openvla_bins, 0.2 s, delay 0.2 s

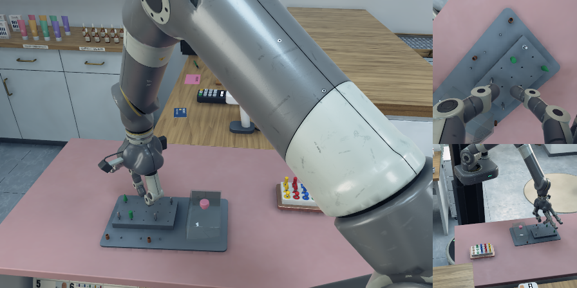R -180 126 887, -5 81 59, -62 -49 61, 15, tips 0 -20 176, 30 125 157, 0 18 178, -30 122 159. Base. Camera 697, 1 -84 -55

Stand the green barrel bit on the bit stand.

119 136 130 128 128 128 25 128 128 128 128 128 128 128 128 128 128 128 128 128 128 128
